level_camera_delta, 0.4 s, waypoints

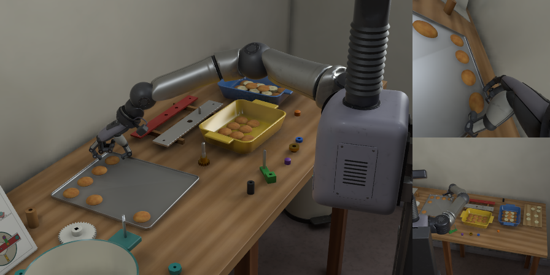R -273 812 1326, 0 100 0, -100 0 -3, 32, tips 13 9 91, 12 70 92, 6 36 62, -8 34 55. Base. Camera 822, -1 49 87, 100 3 0

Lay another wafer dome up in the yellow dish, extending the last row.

R500509500500501500500t500500500i500500500m500500499r500500500
